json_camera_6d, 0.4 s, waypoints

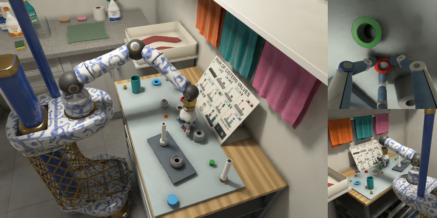R 124 105 1255, 0 72 69, 84 37 -39, 30, tips 0 -22 146, 21 12 146, -20 11 146. Base. Camera 1815, 0 -72 -70
{"arm": {"position": [0.124, 0.105, 1.255], "rotation": [0.540, -0.580, 0.610, 0.842, 0.374, -0.389], "gripper": 0.030, "thumb": [0.000, -0.022, 0.146], "index": [0.021, 0.012, 0.146], "middle": [-0.020, 0.011, 0.146]}, "base": [0.000, 0.000, 0.000]}

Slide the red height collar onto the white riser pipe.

{"arm": {"position": [0.119, 0.087, 1.230], "rotation": [0.540, -0.580, 0.610, 0.842, 0.374, -0.389], "gripper": 0.016, "thumb": [0.000, -0.013, 0.142], "index": [0.008, 0.005, 0.140], "middle": [-0.007, 0.004, 0.140]}, "base": [-0.001, 0.000, -0.001]}
